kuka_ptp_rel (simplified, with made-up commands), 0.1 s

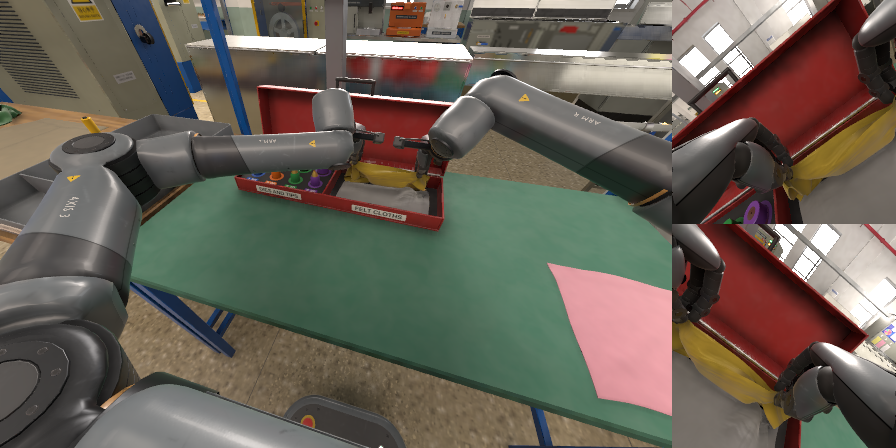R joints 82 54 -63 89 -127 71 -120, 674 -70 95, 21 1 -98, 98 -4 21, 0, tips 17 41 123, 24 56 123, 6 51 125, -14 43 56. L joints 79 60 -73 106 47 -64 72, 689 108 97, 22 -2 -98, -98 4 -22, 0, tips 17 -45 123, 25 -58 124, 6 -48 124, -14 -43 57. Torso joints 462. Base. Head 14 46. Camera 129 20 419, 68 17 -72, 25 -97 0

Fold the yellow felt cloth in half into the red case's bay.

R: PTP_REL {A1 -0.24, A2 0.09, A3 -0.17, A4 0.54, A5 0.57, A6 0.61, A7 0.17}
L: PTP_REL {A1 -0.30, A2 0.31, A3 0.01, A4 0.85, A5 0.63, A6 -0.57, A7 0.03}
